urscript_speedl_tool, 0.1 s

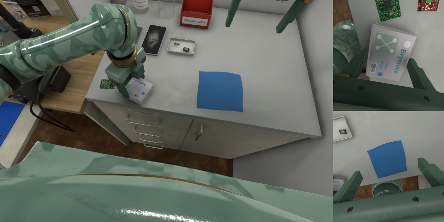R 210 255 335, 0 100 0, 98 0 -18, 110. L -106 424 273, -1 100 0, 49 0 87, 77. Camera 460, 0 92 39, 100 0 0

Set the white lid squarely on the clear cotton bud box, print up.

speedl(in_tool([-0.001, 0.000, 0.000, 0.00, 0.00, 0.00]), a=5) # right
rq_move(0) # right
speedl(in_tool([0.000, -0.001, 0.000, 0.00, 0.00, 0.00]), a=5) # left
rq_move(100) # left
